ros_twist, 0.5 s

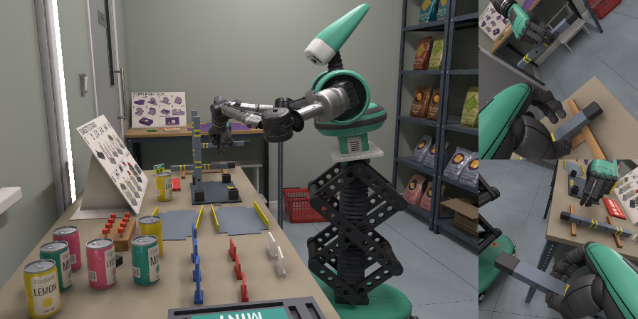R 525 -245 897, -30 0 -95, -1 100 0, 15, tips 16 32 124, 24 62 125, 7 62 125, -10 43 56, -22 42 51. L 518 52 908, 7 -3 -100, -22 97 -5, 28, tips 15 -26 124, 24 -68 125, 6 -68 125, -10 -40 66, -21 -39 59. Base. Camera 216 1749 1229, 13 -97 -20, -99 -13 -2

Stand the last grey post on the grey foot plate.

right_twist: {linear: {x: 0.000, y: 0.000, z: 0.000}, angular: {x: 0.00, y: 0.00, z: 0.00}}
right_gripper: {position: 0.000}
right_thumb: {thumb_x: 0.000, thumb_y: 0.000, thumb_z: 0.000}
right_index: {index_x: 0.000, index_y: 0.000, index_z: 0.000}
right_middle: {middle_x: 0.000, middle_y: 0.000, middle_z: 0.000}
right_ring: {ring_x: 0.000, ring_y: 0.000, ring_z: 0.000}
right_little: {little_x: 0.000, little_y: 0.000, little_z: 0.000}
left_twist: {linear: {x: 0.080, y: -0.027, z: -0.016}, angular: {x: -0.09, y: 0.66, z: 0.08}}
left_gripper: {position: 0.027}
left_thumb: {thumb_x: 0.000, thumb_y: 0.000, thumb_z: 0.000}
left_index: {index_x: 0.000, index_y: 0.000, index_z: 0.000}
left_middle: {middle_x: 0.000, middle_y: 0.000, middle_z: 0.000}
left_ring: {ring_x: 0.000, ring_y: 0.000, ring_z: 0.000}
left_little: {little_x: 0.000, little_y: 0.000, little_z: 0.000}
cmd_vel: {linear: {x: 0.000, y: 0.000}, angular: {z: 0.000}}
